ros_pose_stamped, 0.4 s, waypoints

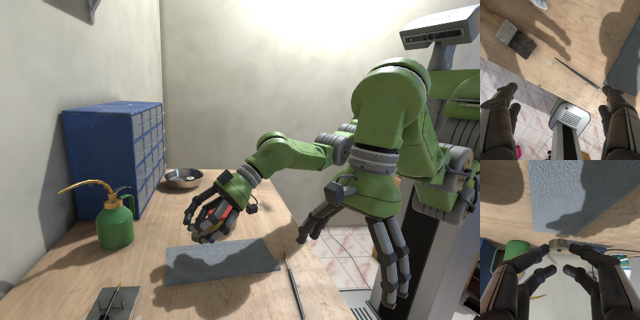R 767 267 80, 72 32 -62, -41 91 0, 27, tips 18 -22 146, 18 21 146, -18 12 144, -18 -13 144. L 525 434 126, 8 4 -100, 46 -89 0, 126, tips 18 74 147, 18 -74 147, -18 -74 147, -18 74 147. Camera 739 729 376, -12 -95 -29, -99 11 5
right_pose: {position: {x: 0.7671, y: 0.2672, z: 0.0799}, orientation: {x: -0.189, y: 0.878, z: 0.092, w: 0.429}}
right_gripper: {position: 0.0274}
right_thumb: {thumb_x: 0.0184, thumb_y: -0.0224, thumb_z: 0.1463}
right_index: {index_x: 0.0184, index_y: 0.0209, index_z: 0.1462}
right_middle: {middle_x: -0.0184, middle_y: 0.0117, middle_z: 0.1437}
right_ring: {ring_x: -0.0184, ring_y: -0.0134, ring_z: 0.1440}
left_pose: {position: {x: 0.5246, y: 0.4340, z: 0.1264}, orientation: {x: -0.970, y: -0.239, z: -0.043, w: 0.010}}
left_gripper: {position: 0.1261}
left_thumb: {thumb_x: 0.0184, thumb_y: 0.0740, thumb_z: 0.1466}
left_index: {index_x: 0.0184, index_y: -0.0741, index_z: 0.1465}
left_middle: {middle_x: -0.0184, middle_y: -0.0741, middle_z: 0.1465}
left_ring: {ring_x: -0.0184, ring_y: 0.0741, ring_z: 0.1465}

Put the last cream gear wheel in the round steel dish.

right_pose: {position: {x: 0.7960, y: 0.1307, z: 0.0978}, orientation: {x: -0.139, y: 0.891, z: 0.069, w: 0.426}}
right_gripper: {position: 0.0124}
right_thumb: {thumb_x: 0.0184, thumb_y: -0.0163, thumb_z: 0.1445}
right_index: {index_x: 0.0184, index_y: 0.0127, index_z: 0.1437}
right_middle: {middle_x: -0.0184, middle_y: 0.0114, middle_z: 0.1436}
right_ring: {ring_x: -0.0184, ring_y: -0.0126, ring_z: 0.1434}
left_pose: {position: {x: 0.5245, y: 0.4336, z: 0.1265}, orientation: {x: -0.970, y: -0.239, z: -0.043, w: 0.010}}
